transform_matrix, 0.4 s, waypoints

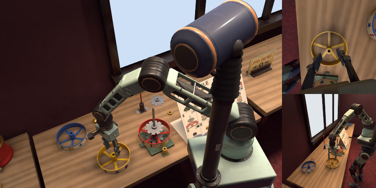R 237 500 89, 0 0 -100, 76 65 0, 60. Base. Camera -551 376 1166, 73 -4 -68, -13 -99 -7
matrix: -0.651 0.759 0.001 0.237 0.759 0.651 0.000 0.500 -0.001 0.000 -1.000 0.089; gripper: 0.060
base: 0.000 0.000 0.000

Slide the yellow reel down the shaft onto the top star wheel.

matrix: -0.651 0.759 -0.003 0.237 0.759 0.651 0.000 0.499 0.002 -0.002 -1.000 0.043; gripper: 0.052
